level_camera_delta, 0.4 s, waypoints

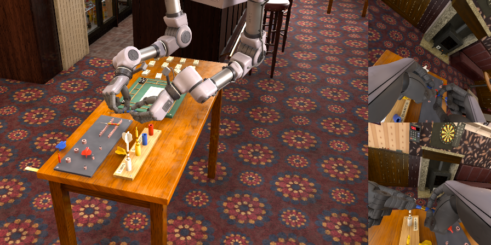R -204 751 1276, 23 88 -42, -66 -18 -73, 0, tips 15 38 108, 21 54 110, 5 45 64, -12 43 57, -28 40 51. L -157 728 1260, -91 33 26, 6 -53 85, 4, tips 16 -37 124, 21 -56 125, 5 -58 126, -12 -43 55, -28 -41 51. Base. Camera 940, 1 52 85, 100 -2 0

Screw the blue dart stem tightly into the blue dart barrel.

R500500500500500500501t504514492i499486490m500500501r500500500l500500501 L499501498552485479514t499506500i501493500m500494500r500503510l501503507 B500500500
